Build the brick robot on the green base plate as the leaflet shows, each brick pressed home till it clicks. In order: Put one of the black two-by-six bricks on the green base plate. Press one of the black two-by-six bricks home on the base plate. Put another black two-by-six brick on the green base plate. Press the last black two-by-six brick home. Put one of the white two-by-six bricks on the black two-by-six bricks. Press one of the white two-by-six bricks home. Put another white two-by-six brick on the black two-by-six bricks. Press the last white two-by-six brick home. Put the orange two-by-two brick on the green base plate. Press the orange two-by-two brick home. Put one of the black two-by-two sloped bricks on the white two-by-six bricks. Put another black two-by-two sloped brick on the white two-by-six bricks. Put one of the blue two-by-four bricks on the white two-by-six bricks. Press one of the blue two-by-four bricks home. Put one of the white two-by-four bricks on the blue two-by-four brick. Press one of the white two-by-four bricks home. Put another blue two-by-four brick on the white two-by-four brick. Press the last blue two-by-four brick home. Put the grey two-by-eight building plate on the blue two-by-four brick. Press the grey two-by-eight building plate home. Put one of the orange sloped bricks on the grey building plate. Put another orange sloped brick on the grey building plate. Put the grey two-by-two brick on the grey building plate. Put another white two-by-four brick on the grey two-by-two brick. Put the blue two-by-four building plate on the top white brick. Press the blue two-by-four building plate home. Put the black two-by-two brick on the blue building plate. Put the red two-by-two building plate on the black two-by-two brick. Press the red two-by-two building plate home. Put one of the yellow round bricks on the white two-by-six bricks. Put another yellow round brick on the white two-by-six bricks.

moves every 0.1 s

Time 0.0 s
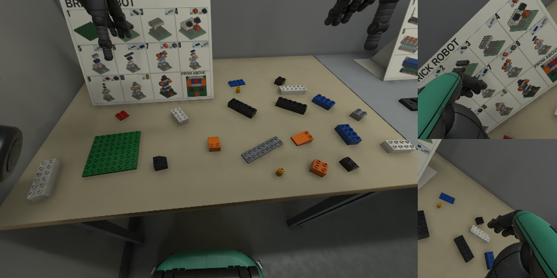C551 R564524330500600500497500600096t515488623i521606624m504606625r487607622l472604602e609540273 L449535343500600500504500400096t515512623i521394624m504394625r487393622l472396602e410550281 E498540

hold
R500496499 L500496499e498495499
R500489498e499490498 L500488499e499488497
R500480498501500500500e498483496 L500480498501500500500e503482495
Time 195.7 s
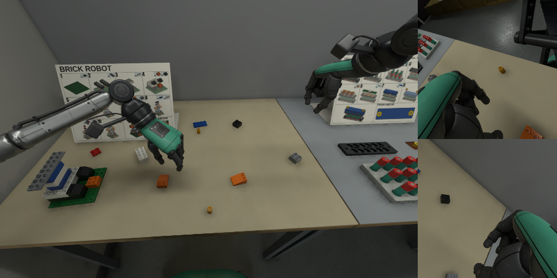C545 R574560343500600500487500599015t515526624i515568626m506544575r490540566l479539560e625531251 L474595317500600499411500545028t515483624i515423626m506457574r490460566l479461560e396555273 E498540

L552509502501523500500e549507536
L552509502501523500500e554505532
L553510503500523500500e558503528
L553511503501523500500e562500524
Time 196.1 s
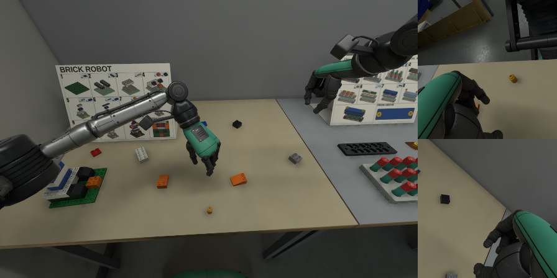C545 R574560343500600500487500599015t515526624i515568626m506544575r490540566l479539560e625531252 L497599319499600499432500574028t515483624i515423626m506457574r490460566l479461560e419557288 E498540

L552511502501524499500e565498518
L550511502501523499500e566495511
L546512502501521500500e566492505
L539514501501518500500e560487501
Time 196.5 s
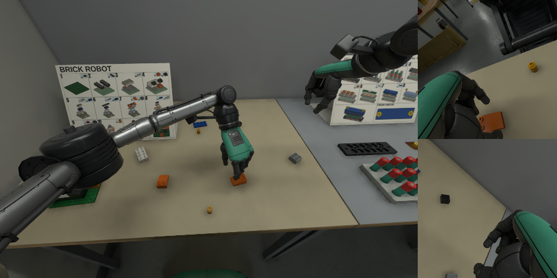C545 R574561343500600500487500599015t515526624i515568626m506544575r490540566l479539560e625531252 L519605320499600499462500592028t515483624i515423626m506457574r490460566l479461560e448555293 E498540

L531516501501515499500e551485497
L519512502501509499500e534490496
L507505501501503500500
hold
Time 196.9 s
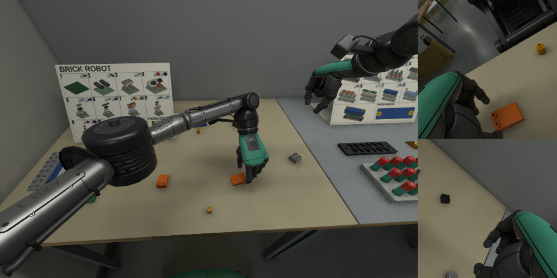C545 R574560343500600500487500599015t515526624i515568626m506544575r490540566l479539560e624531252 L528609320500600500476500597028t515483624i515423626m506457574r490460566l479461560e464551292 E498540

hold
L499501501
L499507501500501499500
L498514501
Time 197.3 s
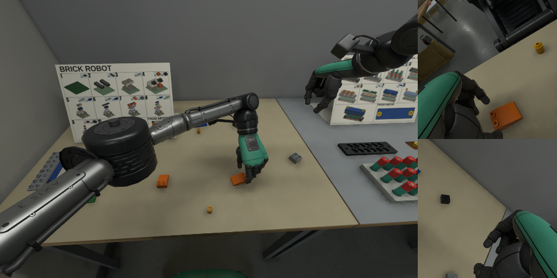C545 R574560343500600500487500599015t515526624i515568626m506544575r490540566l479539560e625531252 L528611320500600500477500597028t515483624i515423626m506457574r490460566l479461560e464551292 E498540

L498515501
L499512500
L500507499
hold
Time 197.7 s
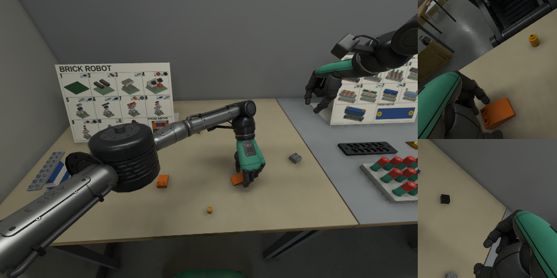C545 R574560343500600500487500599015t515526624i515568626m506544575r490540566l479539560e625531251 L527616320501600500477500597028t515483624i515423626m506457574r490460566l479461560e465554291 E498540

hold
hold
Lt500494500i500506500
Lt500489500i500512500
Lt500488500i500513500
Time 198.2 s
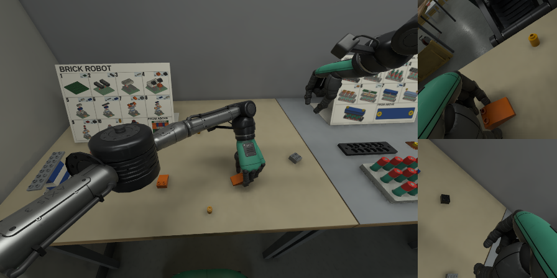C545 R574560343500600500487500599015t515526624i515568626m506544575r490540566l479539560e625531251 L527616320501600500477500597020t515478624i515429626m506457574r490460566l479461560e465554291 E498540

Lt500495500i500503500
Lt501494498i501507498m500500499r500500499l500500499
Lt502485495i503516494m500500497r500500497l500500498
R500500500 Lt502477492i504524491l501500497
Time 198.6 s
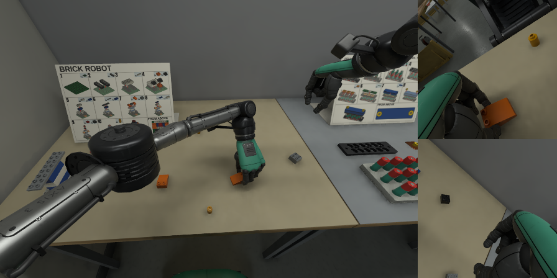C545 R574560343500600500487500599015t515526624i515568626m506544575r490540566l479539560e625531251 L527616320500600500477500597015t515475624i515433625m506456572r490460564l479461558e465554291 E498540

Lm500500497r500500497
Lt502476493m500500497r500500497l501499497
Lm500500497r500500497
L499493500500499500500m500500497r500500497l500500498
